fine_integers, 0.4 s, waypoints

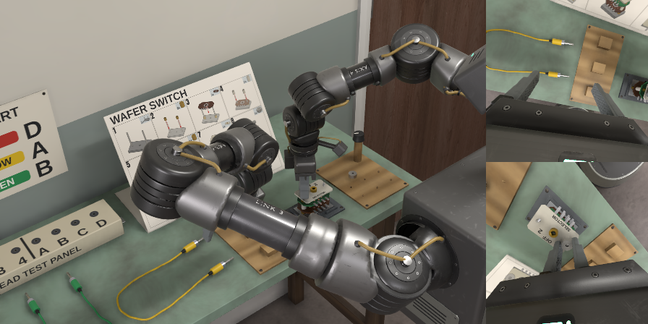R 548 34 86, 0 0 -100, -82 58 -1, 20. L 520 272 130, 41 2 -91, 3 -100 0, 100. Base. Camera -419 842 1120, 67 -44 -60, -58 -81 -6
54774,3437,8604,-14420,27891,-75,1999,52027,27184,13020,-30620,-393,-6545,10014,0,0,0

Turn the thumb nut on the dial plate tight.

54785,3458,8685,-12184,28943,-95,960,52036,27238,12970,-30626,-394,-6539,10014,-7,0,2
